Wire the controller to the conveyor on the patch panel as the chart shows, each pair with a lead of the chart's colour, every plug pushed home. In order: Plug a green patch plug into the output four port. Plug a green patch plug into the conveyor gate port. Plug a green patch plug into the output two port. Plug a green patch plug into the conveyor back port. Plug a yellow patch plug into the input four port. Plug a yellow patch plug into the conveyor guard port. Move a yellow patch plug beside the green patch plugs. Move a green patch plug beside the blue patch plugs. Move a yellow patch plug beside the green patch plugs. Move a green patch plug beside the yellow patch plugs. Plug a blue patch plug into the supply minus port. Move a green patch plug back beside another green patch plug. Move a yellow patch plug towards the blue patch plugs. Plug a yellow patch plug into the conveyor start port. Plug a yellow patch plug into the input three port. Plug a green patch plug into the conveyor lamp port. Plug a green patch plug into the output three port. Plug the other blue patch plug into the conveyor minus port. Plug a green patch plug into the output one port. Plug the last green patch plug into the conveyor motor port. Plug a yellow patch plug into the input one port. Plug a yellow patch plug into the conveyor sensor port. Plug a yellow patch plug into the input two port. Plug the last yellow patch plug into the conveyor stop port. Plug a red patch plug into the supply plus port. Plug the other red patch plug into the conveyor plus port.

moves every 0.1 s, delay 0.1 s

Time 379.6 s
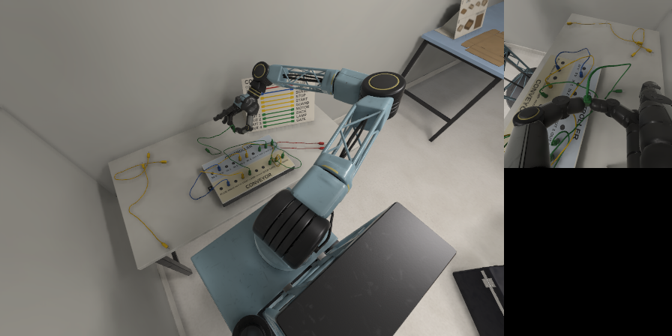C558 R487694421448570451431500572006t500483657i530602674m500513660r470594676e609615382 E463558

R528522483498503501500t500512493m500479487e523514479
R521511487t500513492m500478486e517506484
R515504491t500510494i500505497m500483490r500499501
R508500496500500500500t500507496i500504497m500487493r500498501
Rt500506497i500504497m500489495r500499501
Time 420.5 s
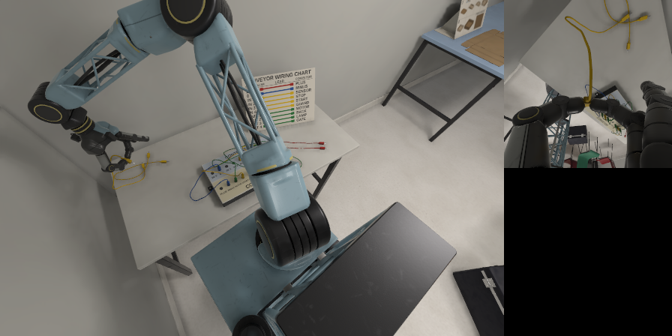C558 R385657370518598502513496599007t500482657i530600674m500512659r470603673e481548377 E463558

R480434563500489509500e518496505
R483434554500489509500e514497503
R487433541500489508500i500498501e510495500
R490434531500490507500e506493497
R494442519500492505500e504492495
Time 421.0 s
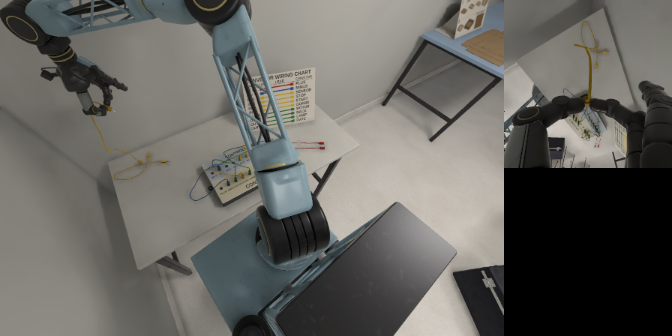C558 R376622398502600503493497600007t500482657i530596676m500512659r470603673e488545377 E463558

R497452509499493503500e503492494
R499463503499495502500e501494495
R500473501e500496496
R500486500500499501500e500498497
Rt500510494i500498500m500483490e499499499
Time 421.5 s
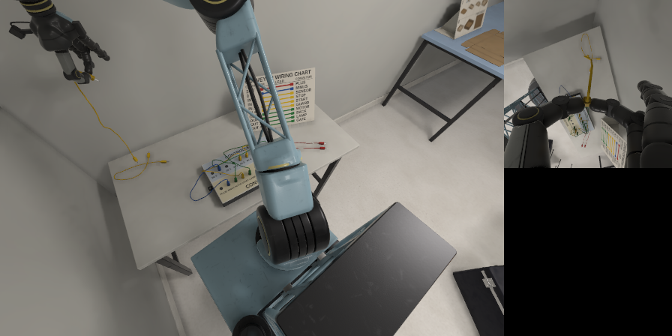C558 R375601402497600502484497599007t500482657i530595676m500512659r470603673e489542375 E463558

Rt500507497i500496501m500488494r500503498
Rt500505497i500498501m500491495
hold
Ri500502500r500504497
hold
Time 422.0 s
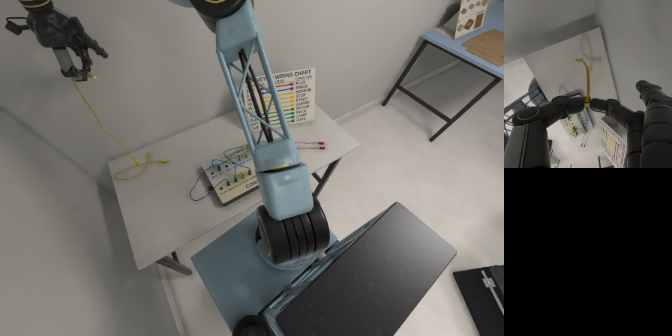C558 R375601402497600502484497599008t500482657i530593677m500513660r470603673e489542375 E463558

hold
hold
hold
hold
hold
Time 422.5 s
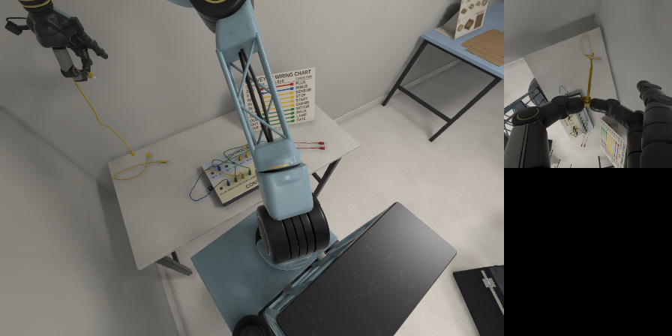C558 R375601402497600502484497599008t500482657i530594677m500513660r470601674e489542375 E463558

hold
hold
hold
hold
hold
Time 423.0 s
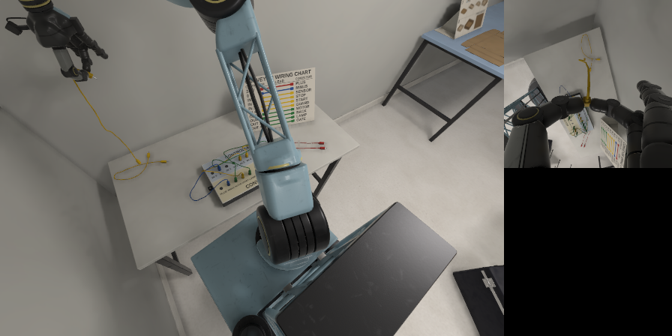C558 R375601402497600502484497599008t500482657i530594677m500513660r470601674e489542375 E463558

hold
hold
hold
hold
hold
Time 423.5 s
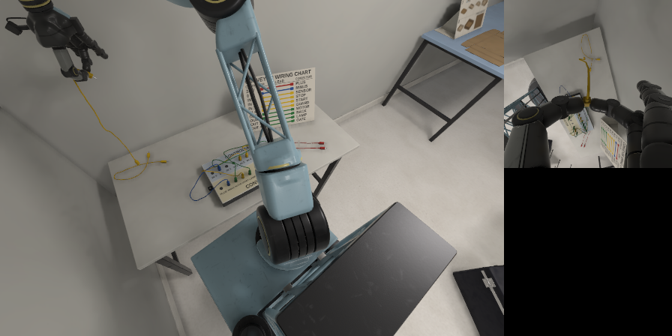C558 R375601402497600502484497599008t500482657i530594677m500513660r470601674e489542375 E463558

hold
hold
hold
hold
hold
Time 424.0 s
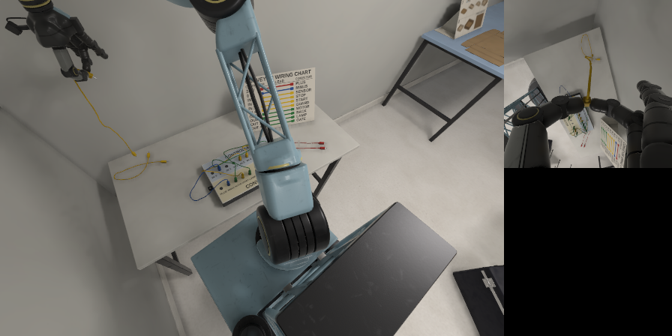C558 R375601402497600502484497599008t500482657i530594677m500513660r470601674e489542375 E463558

hold
hold
hold
hold
hold
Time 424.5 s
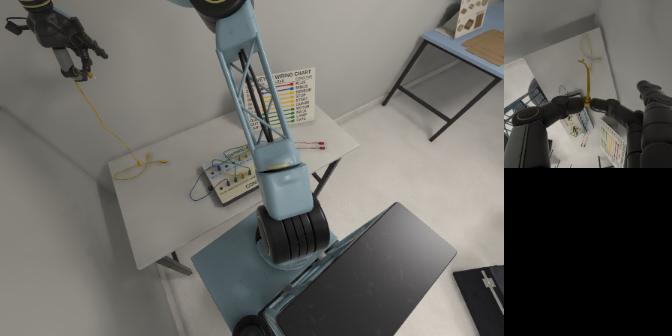C558 R375601402497600502484497599008t500482657i530594677m500513660r470601674e489542375 E463558

hold
hold
hold
hold
hold
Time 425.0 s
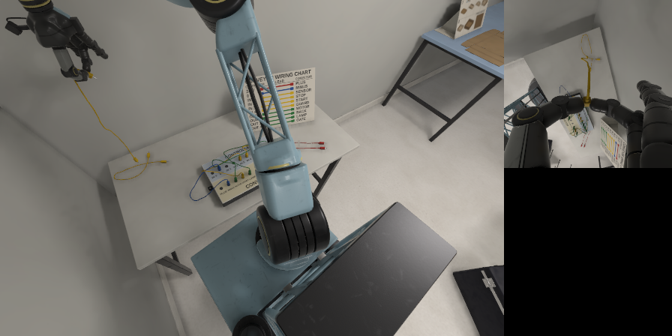C558 R375601402497600502484497599008t500482657i530594677m500513660r470601674e489542375 E463558

hold
hold
hold
hold
R508500505
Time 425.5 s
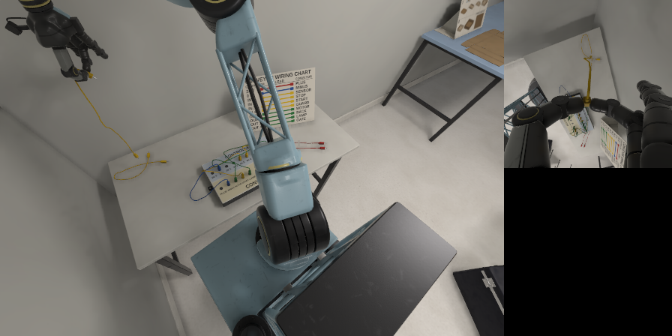C558 R375601402497600502484497599008t500482657i530594677m500513660r470601674e489542375 E463558

R516500511500499501500
R527499518500499502500
R534499523499498503500t500507497i500500499m500489494r500507496e535496508
R537499525499497503500e539499510
R537500527499496504500i500501499e540501510
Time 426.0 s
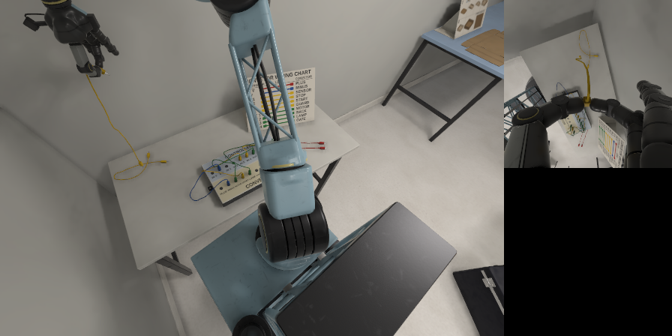C558 R386601410494600502481497598008t500482657i530594677m500513660r470603674e504540378 E463558

R536500528498495505500t500508496m500487493e540502510
R537500528498494506500t500509495m500485491e542505511
R537500529498493506500t500511494m500483489e541507511
R536500529497493507500t500512493m500480488e541511511
R535500528497493508500t500513493m500479487e539514512
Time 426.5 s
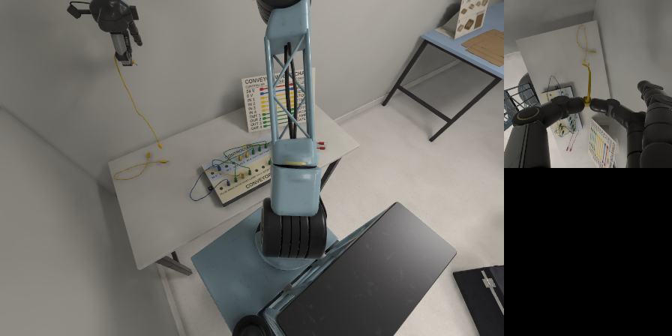C558 R405601424484599498471497596007t500482657i530595676m500512659r470607671e525543383 E463558

R536500528497493507500e538517511
R536500528496492507500e535518511
R534501527496492507500e532520512
R528509524496493507500e528524513
R520517518496493507500e523527514
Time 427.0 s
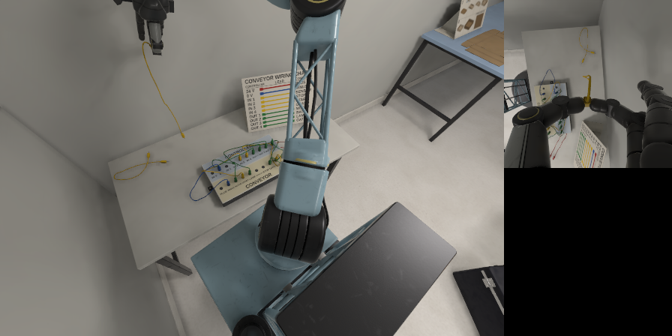C558 R423602438472595490459498591007t500483657i530595676m500512659r470607671e543553390 E463558

R508528511496492507500e517530516
R501537505496492507500e514533518
R501548499495493507500e517537517
R506556494495493507500e523540515
R511559488495493507500e529542512
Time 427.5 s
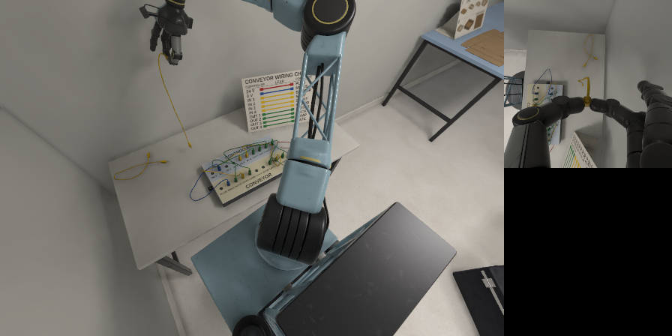C558 R426620442462590478447499585007t500483657i530595676m500512659r470607671e553571398 E463558

R516559482495492507500e532544510
R521560475495492507500e538543505
R525560470495493506500e540545502
R527559467495493506500e540546499
R527559466494492506500e538548497
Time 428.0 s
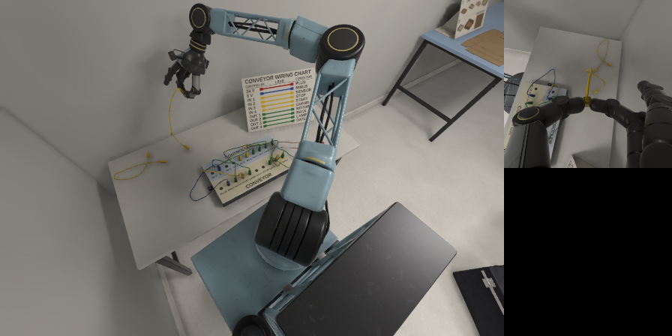C558 R436652430456583465436498577007t500483657i530595676m500512659r470607671e571594401 E463558

R528560466494492506500e535549495
R529560466494493505500e532549493
R529560465494493505500e531548490
R529558464494494504500e529548488
R529552464495494503500e528540486
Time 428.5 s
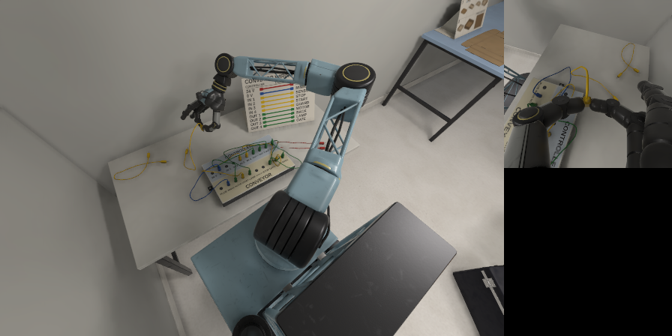C558 R451683411453574451427498568007t500483657i530595676m500512659r470607671e589619396 E463558

R529543465496495503500
R526532469497496502500e525525483
R522522474498497501500
R516512480
R511504486499499500500t500512493i500499500m500481489r500501499
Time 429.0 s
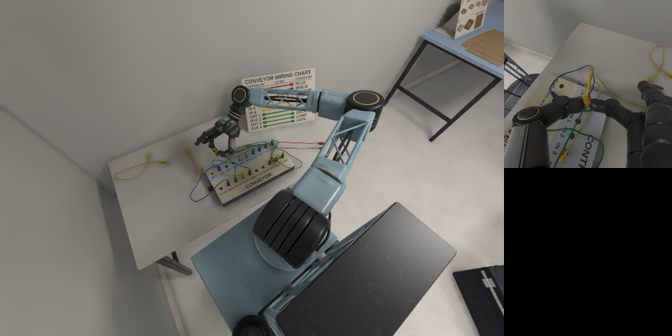C558 R464702395454568444422499563007t500483657i530595676m500512659r470607671e601631388 E463558

R506500493t500510494m500483490
Rt500507496i500498501m500488494r500500499
R500500500t500505497m500491496
Ri500500501
Ri500501500r500506496
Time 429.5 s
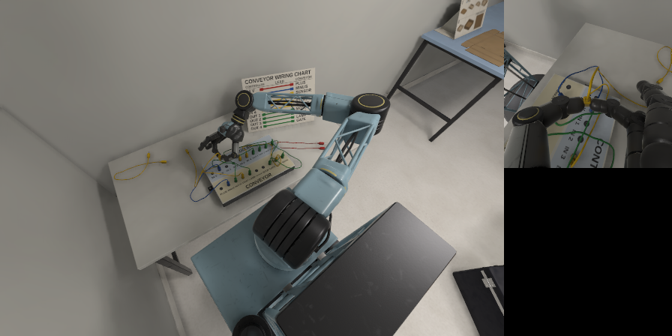C558 R466702392454568443422499562007t500482657i530593677m500513660r470601674e602631387 E463558

hold
R501500501
R509502507e505504496
R517507512e507506494
R517525513499499500500e505516495
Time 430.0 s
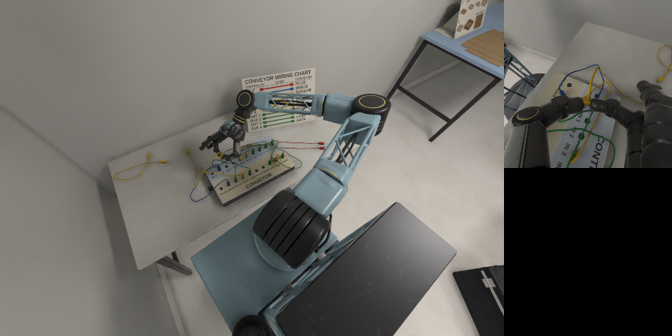C558 R470703395454568443422499562008t500482657i530594677m500513660r470603674e604632386 E463558

R512541509e498523499
R505543504t500507497m500489494e496524500
R502533501t500508496m500487493e497517500
R501518500t500510495m500483490e498509500
Rt500512494m500481488
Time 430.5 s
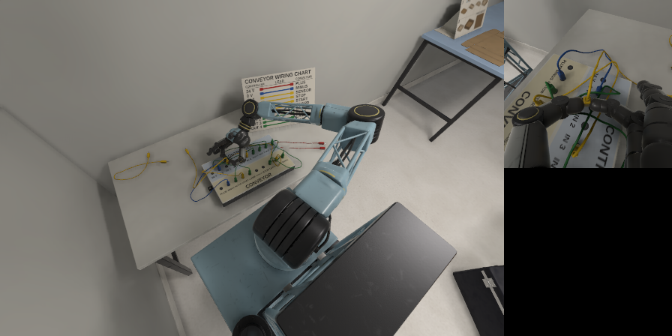C558 R473720397454567442421500561007t500482657i530594677m500512660r470603674e603642385 E463558

Rt500510495m500483490
Rt500507497i500499500m500488494r500504497
Rm500489494r500505497
hold
Ri500501500
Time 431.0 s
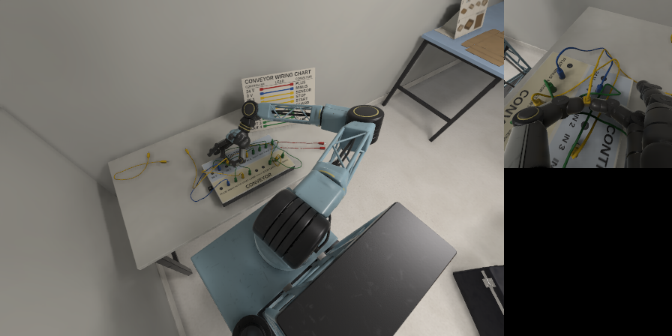C558 R473720397455568442421500561007t500482657i530593677m500513660r470605673e603642385 E463558

R499502500
R500505500
R500506500
R499505501
R496503502
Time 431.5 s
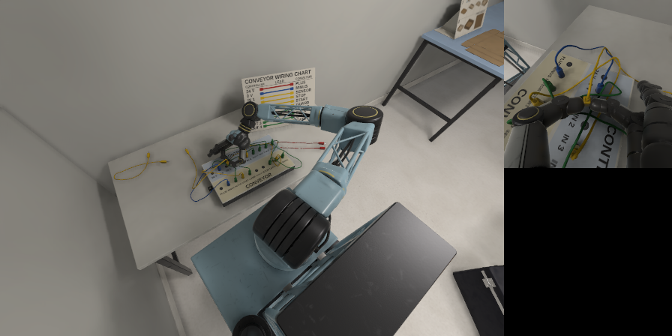C558 R473722397454568442421500562007t500482657i530594677m500513660r470607671e602642386 E463558

R495502502
R495502502
R495502503
R495501503
R496501502
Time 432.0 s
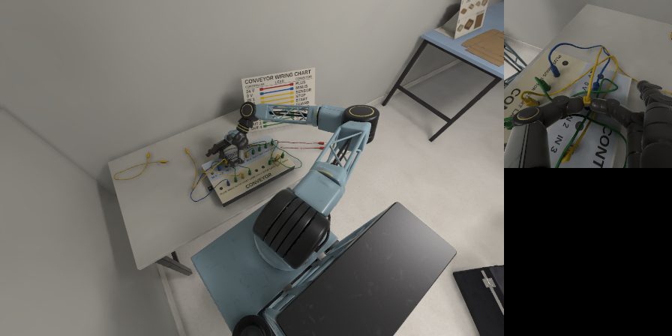C558 R470723399455568442421500561007t500482657i530594677m500513660r470607671e600643387 E463558

R498502501
hold
R500503500e500505499
R500503500
R500503500
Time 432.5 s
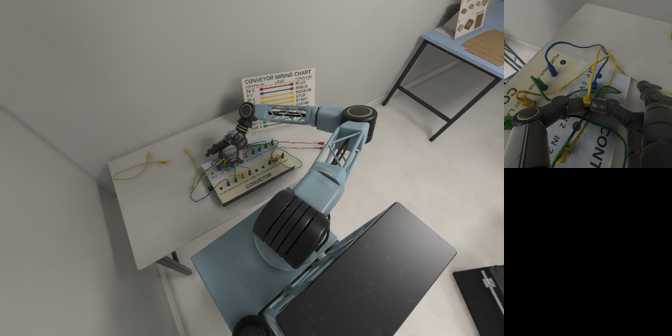C558 R470724399455568442421500561007t500482657i530594677m500513660r470607671e599644388 E463558

R500503500
R499504499m500488494
R500500500t500509496m500485492
Rt500510495m500483490
hold
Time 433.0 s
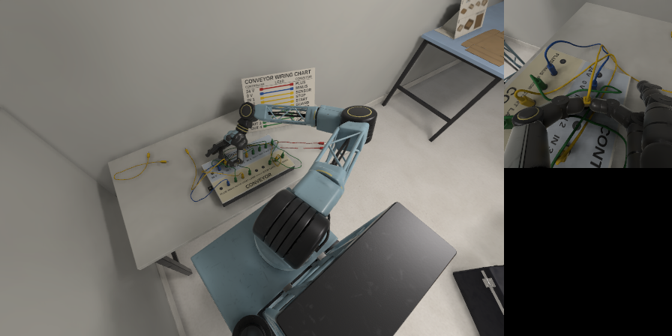C558 R470724399455568442421500562007t500482657i530594677m500512660r470607671e599644388 E463558

hold
hold
hold
R499500500t500510495
R499501500t500507497i500498500m500489494r500499500
Ri500499500
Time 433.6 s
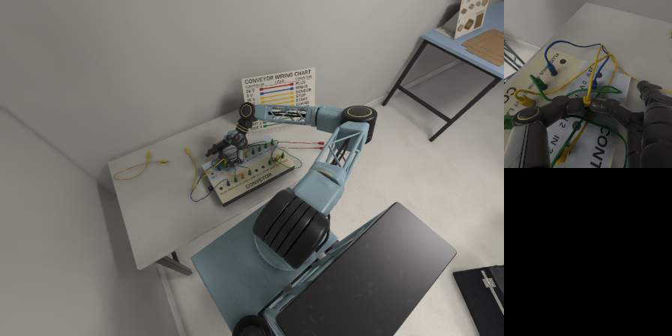C558 R470724399455568442421500561007t500482657i530594677m500512660r470607671e599644388 E463558

R500502500m500487494r500501499
Rt500509496i500502499m500485492
R499502499t500510495m500483490
Rt500507497i500500501m500488493r500505497
Rt500508496i500500501m500486492
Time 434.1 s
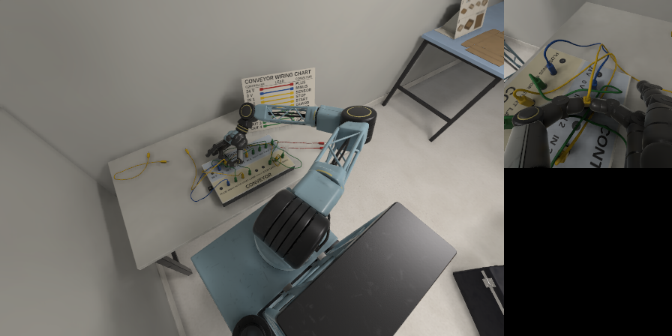C558 R470725399455568442421500562007t500482657i530594676m500512660r470603674e599644388 E463558

Rt500510495i500499500m500484491
R500501500t500512494i500500499m500481488r500503498
R500503499t500513493m500479487
R499506499t500515492m500477485
R499509498
